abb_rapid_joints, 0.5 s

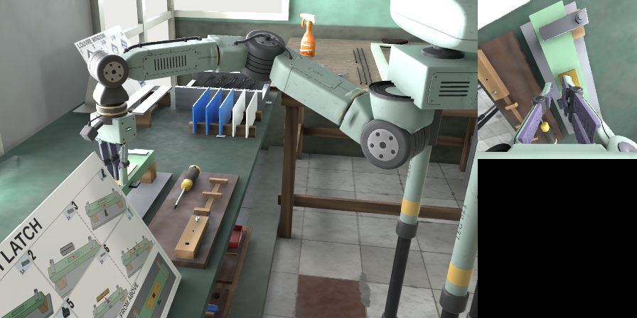R joints 44 111 -97 75 112 -89 152, 822 -63 926, 0 0 -100, 84 -54 0, 17. Torso joints 619. Base. Camera 599 956 1419, -4 -91 -41, -100 4 1
MoveAbsJ [44.4,111.4,-97.2,75.2,112.4,-88.7,151.9], vmax, fine, tool0;
g_MoveTo 17.0;
Set_torso [619.0];
Set_base [0.0,0.0,0.0];

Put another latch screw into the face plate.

MoveAbsJ [52.8,106.7,-86.7,93.6,106.9,-92.2,99.2], vmax, fine, tool0;
g_MoveTo 18.7;
Set_base [0.0,-0.1,0.0];
